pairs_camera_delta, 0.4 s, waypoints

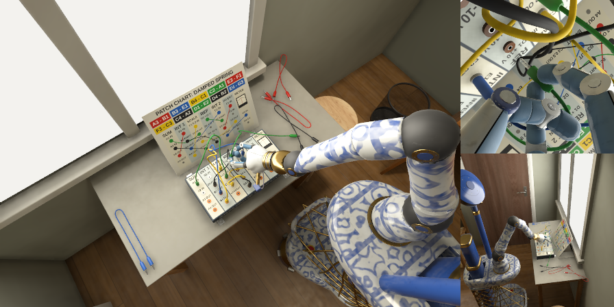R 12 12 954, -70 -6 71, -58 -53 -62, 17, tips 0 28 102, 10 3 145, -10 4 145. Base. Camera 995, 1 -37 -93

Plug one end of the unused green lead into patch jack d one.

position x=-5 y=+0 z=+6 rotation rx=-0.2 ry=+0.0 rz=+0.1 grip=+1 thumb thumb_x=+0 thumb_y=+0 thumb_z=+0 index index_x=-21 index_y=-2 index_z=-11 middle middle_x=+21 middle_y=-2 middle_z=-11 | base forward=+0 left=+0 turn_left=+0.0
